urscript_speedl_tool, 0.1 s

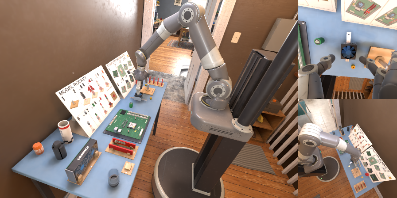R -12 572 982, 1 100 3, 16 -3 99, 73, tips 0 -50 176, 30 125 157, 0 47 178, -30 125 157. Base. Camera 672, 6 55 83, 99 -11 0

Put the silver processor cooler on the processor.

speedl(in_tool([0.019, 0.017, 0.099, 0.00, 0.00, 0.00]), a=5)
rq_move(134)
set_thumb([0.000, 0.000, 0.000])
set_index([0.000, 0.000, 0.000])
set_middle([0.000, 0.000, 0.000])
set_ring([0.000, 0.000, 0.000])
set_base([0.000, 0.000, 0.00])
